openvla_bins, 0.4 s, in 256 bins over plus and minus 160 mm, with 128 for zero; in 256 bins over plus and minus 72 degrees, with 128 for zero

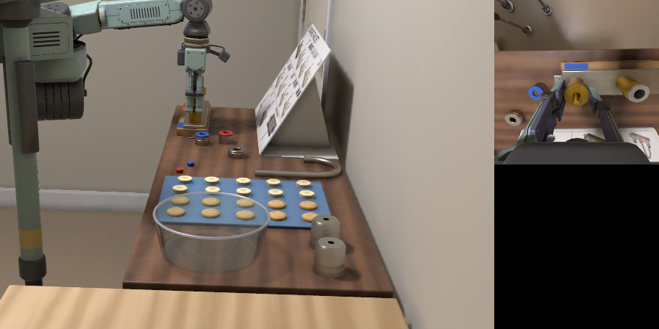R -135 -160 1890, -5 94 33, 1 -33 94, 39. Base. Camera 558, 5 -94 -33

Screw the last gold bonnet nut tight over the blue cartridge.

127 128 128 124 203 154 61 128 128 128
